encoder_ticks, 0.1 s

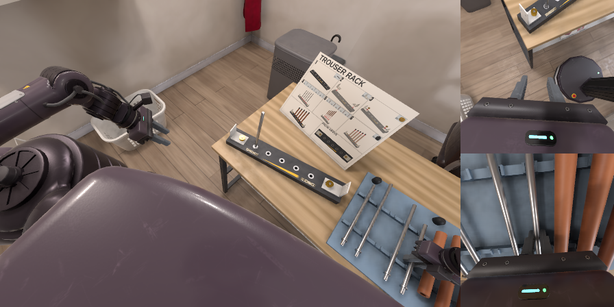R joints 80 74 -117 85 -53 0 114, 399 -482 23, 0 0 -100, -21 -98 0, 11. L joints 100 125 -108 124 -64 11 44, 301 414 191, 35 -36 -87, -71 -71 0, 41. Torso joints 724. Base. Head 31 60. Camera 110 34 698, 43 26 -87, 51 -86 0
2957,2885,719,3010,1441,2053,3343,11,3187,3474,814,3458,1319,2177,2552,41,724,0,0,2048,2400,2731

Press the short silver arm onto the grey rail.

2984,2914,735,3043,1403,2041,3338,0,3187,3475,814,3458,1319,2177,2552,41,724,0,0,2048,2399,2731
